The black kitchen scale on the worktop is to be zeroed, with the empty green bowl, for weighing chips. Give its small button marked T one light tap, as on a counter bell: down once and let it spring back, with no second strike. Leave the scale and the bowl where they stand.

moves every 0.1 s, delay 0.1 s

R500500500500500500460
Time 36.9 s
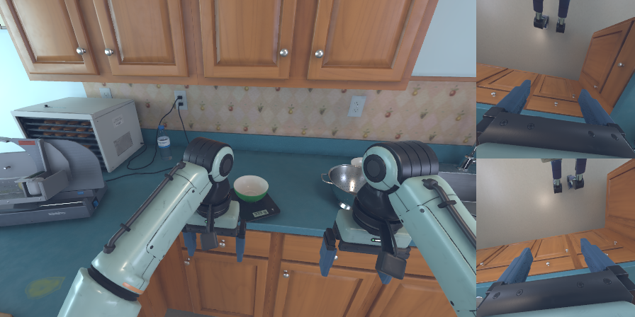C529 R553596313500600500401500513094e561576249 L488603328500600500401500513094e457579270

R498502508502501500460
R496505520506502501460
R493510538512503503460
R491515555517504504460
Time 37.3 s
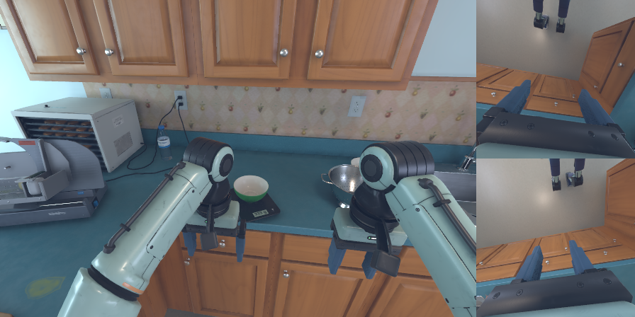C529 R552597316500600503401499515037e560577250 L488602328500600500401500513094e457579270

R489518566521506504478
R487520571522506505500
R487520573523507505500
R487521573523506505500
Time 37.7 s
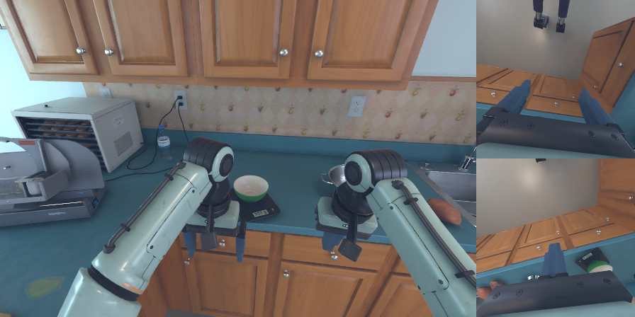C529 R549603336496597525402491519000e559579254 L488603328500600500401500513094e457579269

R487522573524507505500
R488524572524507505500
R488524571524507505500
R488525570524506505500
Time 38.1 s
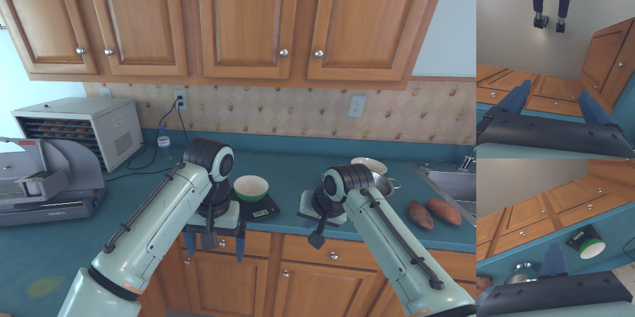C529 R545610359494587548405480523000e558582260 L488603328500600500401500513094e457579269

R489527570524506505500
R489528569524506505500
R489530567524506505500
R489532565524507505500
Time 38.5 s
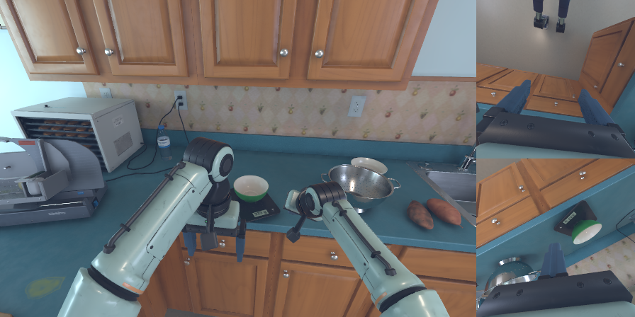C529 R541618381493572569408469523000e556587267 L488602328500600500401500513094e457579269

R490534563524507505500
R490536562524507505500
R490537557521505504500
R490538550515503503500
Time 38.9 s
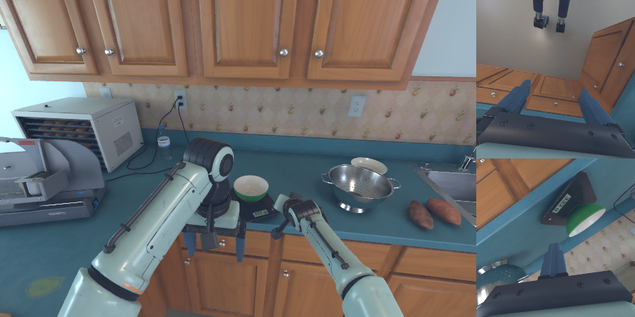C529 R538629402496552585411459521000e552595276 L488602328500600500401500513094e457579269

R492535541509502502500
R494530531505501501500
R497521521
R498512511
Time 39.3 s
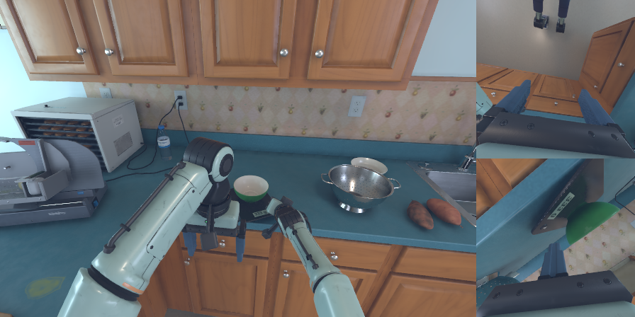C529 R535640414497543590413455519000e545610286 L488603328500600500401500513094e457579269

hold
hold
hold
R500502502
R498509508
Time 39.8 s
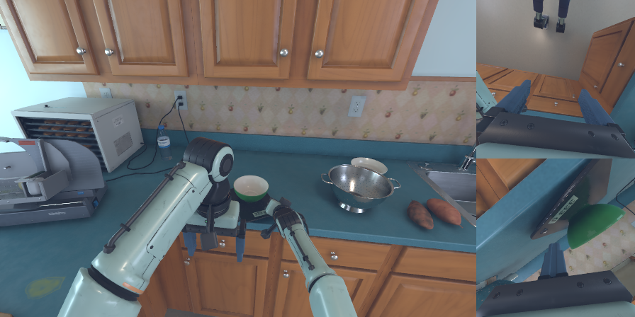C529 R535642416497542591413455518000e544614289 L488603328500600500401500513094e457579269

R498517513
R498521512
R500518508
R500514503
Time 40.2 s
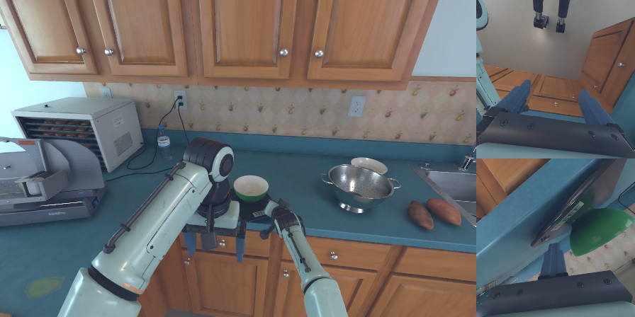C529 R535647420497543590413455518000e543622291 L488603328500600500401500513094e457579269

R500512501
R500509500
R500505500
R500493498
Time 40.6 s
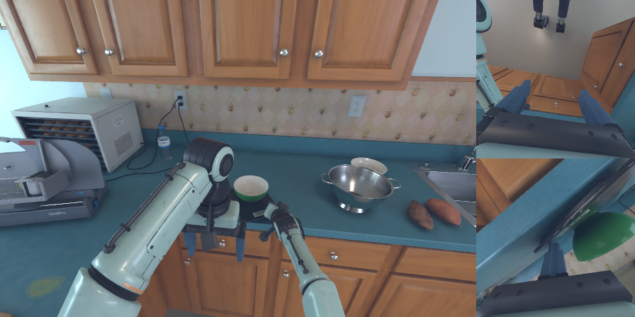C529 R535650420497542591413455518000e543624293 L488602328500600500401500513094e457579270

R500481496
R500479496
R500483496
hold
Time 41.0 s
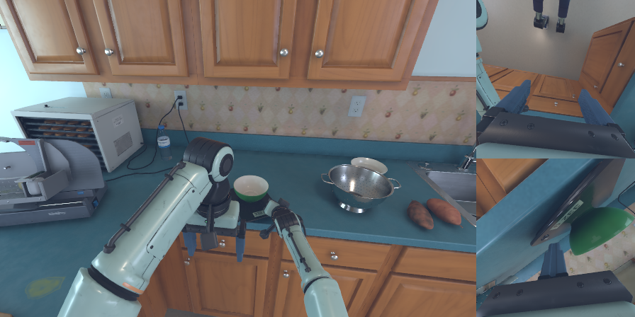C529 R535645419497542591413455518000e543621291 L488602328500600500401500513094e457579270

hold
hold
hold
R499494493
R499487485500500500540
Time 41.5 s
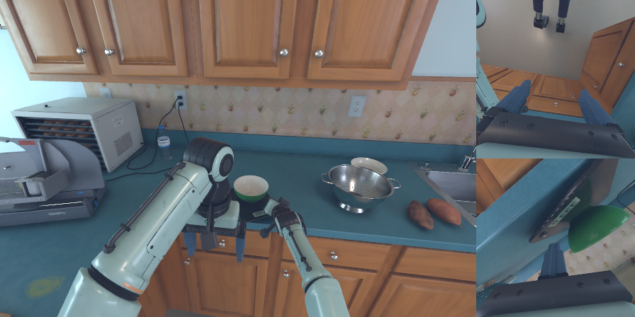C529 R535644419497542591413455518000e543620291 L488603328500600500401500513094e457579270

R500477473500500500540
R502471463500500500540
R503468457500500500540
R503468456500500500540
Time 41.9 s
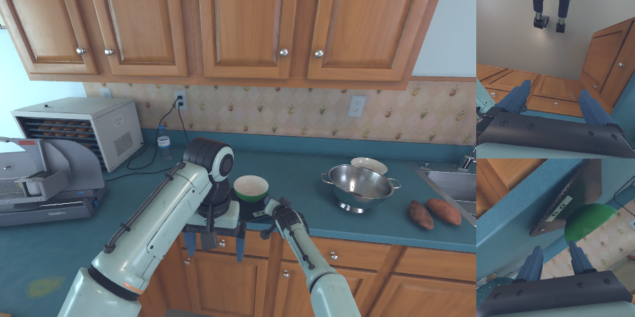C529 R534638412497542591413455518052e544607285 L488603328500600500401500513094e457579269

R503474463499500500514
R502480472
R501489483
hold
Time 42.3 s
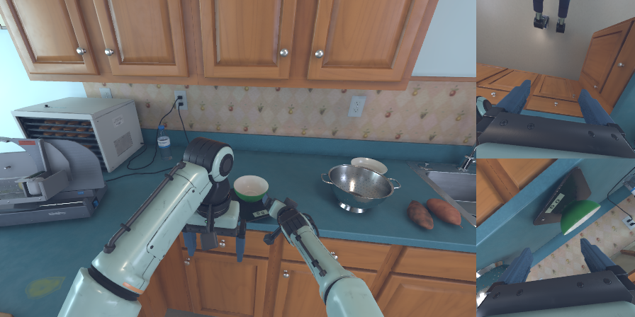C529 R535629400497542591413455518093e545591273 L488602328500600500401500513094e457579270

hold
hold
hold
hold
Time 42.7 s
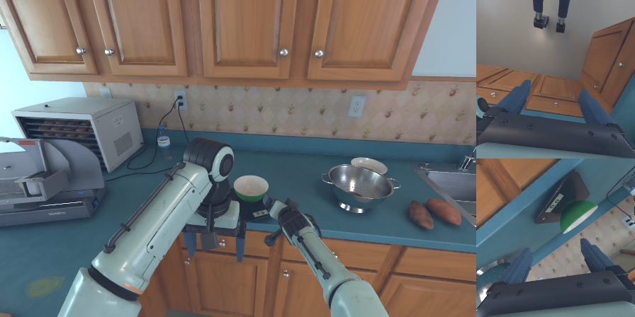C529 R535628398497543590413455518093e545589271 L488603328500600500401500513094e457579270

hold
hold
hold
hold
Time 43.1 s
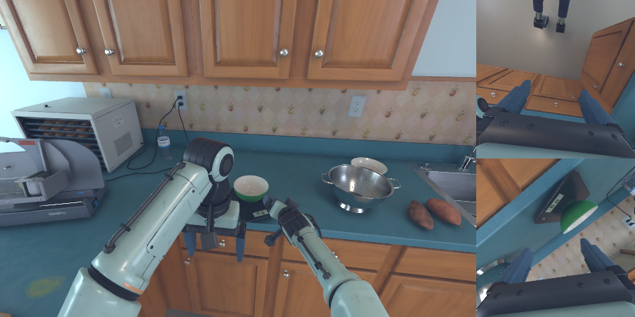C529 R535628398497543590413455518093e545589271 L488603328500600500401500513094e457579269

hold
hold
hold
hold
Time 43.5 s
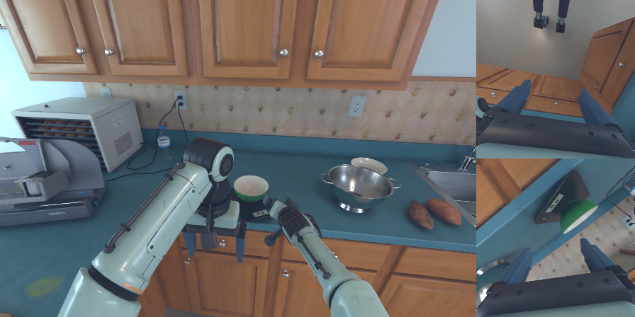C529 R535628398497543590413455518093e545589271 L488603328500600500401500513094e457579269

done
